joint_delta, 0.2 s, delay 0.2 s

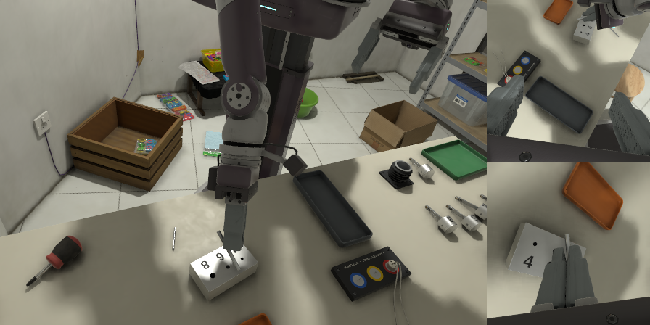R joints -45 73 28 39 127 -10 -7, 524 237 87, 49 29 -82, 83 14 55, 5. L joints 85 -4 42 136 80 44 3, 227 341 302, 67 -11 -73, -23 -97 -6, 94. Torso joints 848. Camera 834 349 529, -71 -27 -65, -46 87 14

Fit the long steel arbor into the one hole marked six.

R500538383611331514210499 L500501500499500500500500
